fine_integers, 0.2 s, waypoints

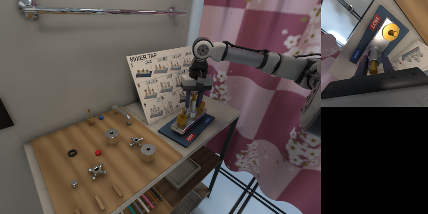R 634 -89 110, -1 0 -100, 43 90 -1, 36. Base. Camera 232 351 451, 70 -49 -53, -54 -84 5
63412,-8913,11041,-6896,-30505,39,3554,0,0,0

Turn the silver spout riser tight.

63410,-8913,11049,706,-31246,-3,3554,-68,-12,0
